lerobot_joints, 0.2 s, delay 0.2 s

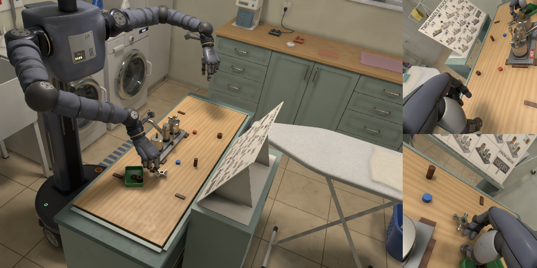R joints 85 28 -114 94 -139 59 -87, 592 -102 895, 0 0 -100, 100 -6 0, 13, tips 15 32 125, 24 61 126, 6 61 125, -10 40 66, -22 39 58. L joints 38 88 -35 102 103 -59 -24, 482 436 1075, 0 0 -100, -84 55 0, 27, tips 15 -17 125, 15 -76 126, 6 -43 74, -10 -40 66, -22 -39 59. Torso joints 762. Base. Camera 1205 -856 1774, -39 72 -58, 83 55 12
{"right_j1.pos": 84.8, "right_j2.pos": 28.0, "right_j3.pos": -113.8, "right_j4.pos": 94.3, "right_j5.pos": -139.0, "right_j6.pos": 59.3, "right_j7.pos": -87.3, "right_grip.pos": 14, "right_thumb_x.pos": 14.7, "right_thumb_y.pos": 32.5, "right_thumb_z.pos": 124.5, "right_index_x.pos": 23.9, "right_index_y.pos": 60.9, "right_index_z.pos": 125.6, "right_middle_x.pos": 6.3, "right_middle_y.pos": 61.1, "right_middle_z.pos": 125.2, "right_ring_x.pos": -9.6, "right_ring_y.pos": 40.3, "right_ring_z.pos": 65.6, "right_little_x.pos": -21.6, "right_little_y.pos": 39.4, "right_little_z.pos": 58.3, "left_j1.pos": 37.7, "left_j2.pos": 88.1, "left_j3.pos": -35.0, "left_j4.pos": 101.7, "left_j5.pos": 103.4, "left_j6.pos": -58.6, "left_j7.pos": -24.1, "left_grip.pos": 29, "left_thumb_x.pos": 15.0, "left_thumb_y.pos": -17.5, "left_thumb_z.pos": 124.7, "left_index_x.pos": 14.8, "left_index_y.pos": -76.3, "left_index_z.pos": 125.9, "left_middle_x.pos": 6.4, "left_middle_y.pos": -43.4, "left_middle_z.pos": 74.1, "left_ring_x.pos": -9.7, "left_ring_y.pos": -40.1, "left_ring_z.pos": 66.3, "left_little_x.pos": -21.6, "left_little_y.pos": -39.4, "left_little_z.pos": 59.2, "t1.pos": 761.8, "forward.pos": 0.0, "left.pos": 0.0, "turn_left.pos": 0.0}

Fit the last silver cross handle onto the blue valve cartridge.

{"right_j1.pos": 86.6, "right_j2.pos": 25.4, "right_j3.pos": -111.1, "right_j4.pos": 92.9, "right_j5.pos": -134.6, "right_j6.pos": 67.7, "right_j7.pos": -82.2, "right_grip.pos": 49, "right_thumb_x.pos": 14.7, "right_thumb_y.pos": 15.1, "right_thumb_z.pos": 124.5, "right_index_x.pos": 23.9, "right_index_y.pos": 78.5, "right_index_z.pos": 125.7, "right_middle_x.pos": 6.3, "right_middle_y.pos": 78.7, "right_middle_z.pos": 125.3, "right_ring_x.pos": -9.6, "right_ring_y.pos": 40.0, "right_ring_z.pos": 65.7, "right_little_x.pos": -21.4, "right_little_y.pos": 39.5, "right_little_z.pos": 58.5, "left_j1.pos": 37.7, "left_j2.pos": 88.0, "left_j3.pos": -35.0, "left_j4.pos": 101.5, "left_j5.pos": 103.3, "left_j6.pos": -58.7, "left_j7.pos": -24.2, "left_grip.pos": 28, "left_thumb_x.pos": 14.9, "left_thumb_y.pos": -17.6, "left_thumb_z.pos": 124.7, "left_index_x.pos": 14.7, "left_index_y.pos": -75.9, "left_index_z.pos": 125.9, "left_middle_x.pos": 6.3, "left_middle_y.pos": -43.4, "left_middle_z.pos": 73.4, "left_ring_x.pos": -9.7, "left_ring_y.pos": -40.1, "left_ring_z.pos": 66.5, "left_little_x.pos": -20.6, "left_little_y.pos": -38.9, "left_little_z.pos": 60.0, "t1.pos": 761.7, "forward.pos": 0.2, "left.pos": 0.0, "turn_left.pos": 0.0}
